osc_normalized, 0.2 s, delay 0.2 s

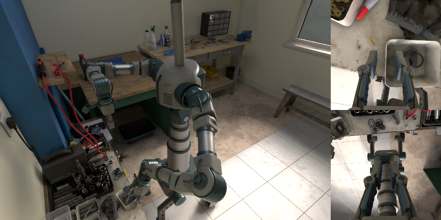R 409 -2 326, -1 0 -100, 0 -100 0, 14. L 427 261 34, 50 5 -86, 24 -97 9, 30. Base. Camera 512 778 924, -38 -73 -57, -88 47 -1

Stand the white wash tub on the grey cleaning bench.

[0.000, 0.000, 0.000, 0.000, 0.000, 0.000, 0.71, 0.000, 0.000, 0.000, 0.000, 0.000, 0.000, 1.00, 0.000, 0.000, 0.000]
